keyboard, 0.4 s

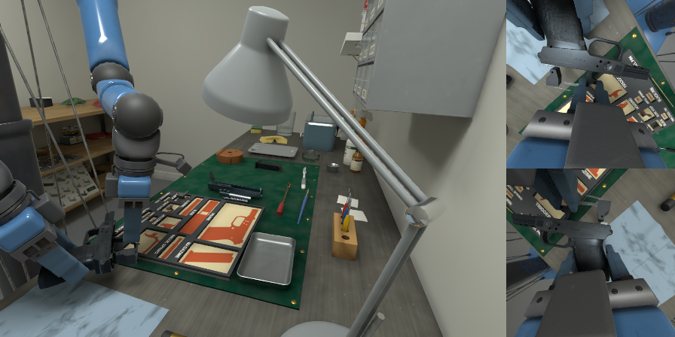R -278 309 368, 35 89 30, 65 0 -76, 55. L -217 305 454, -13 99 -5, -37 0 93, 19. Base. Camera 374, 2 34 94, 100 -5 0

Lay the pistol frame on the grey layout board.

R> x10 L> d31 r2 w58 i1 q4 l1 x19
